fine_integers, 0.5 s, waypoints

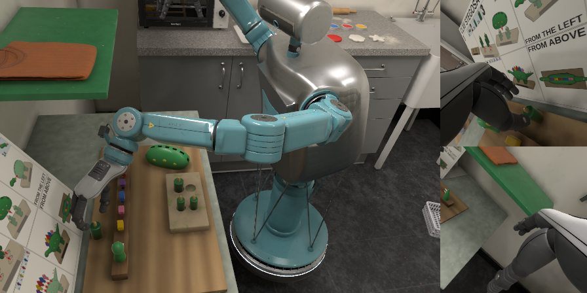R 460 -155 347, 0 0 -100, 100 0 0, 96, tips 15 -12 123, 21 106 124, 4 106 125. L 744 365 87, 12 12 -99, -68 -71 -17, 43, tips 15 -18 124, 21 -75 126, 4 -75 126. Base. Camera 643 907 720, -24 -73 -63, -97 25 8
46038,-15489,34749,22212,22212,3,9600,1503,-1202,12307,2122,10563,12425,404,10632,12533,74437,36450,8749,-27645,11151,-967,4268,1464,-1780,12449,2089,-7547,12590,385,-7549,12554,0,0,0

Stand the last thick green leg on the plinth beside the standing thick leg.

46031,-15500,34750,22214,22209,-4,9600,1500,-1198,12309,2123,10560,12426,403,10630,12534,74355,36485,5682,-27709,11060,-976,2448,1475,-2682,12451,2087,-6246,12598,387,-6519,12559,-3,3,0
